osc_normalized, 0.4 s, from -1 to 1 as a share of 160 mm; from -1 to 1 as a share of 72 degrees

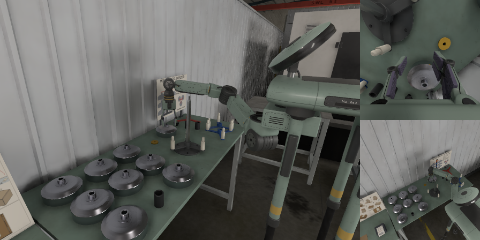R 780 -30 128, -3 3 -100, 81 58 -1, 62. Base. Camera 116 951 568, 48 -81 -33, -85 -52 2

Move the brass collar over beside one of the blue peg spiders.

[0.319, 0.359, -0.282, 0.010, 0.006, -0.226, -0.04, 0.000, 0.000, 0.000]
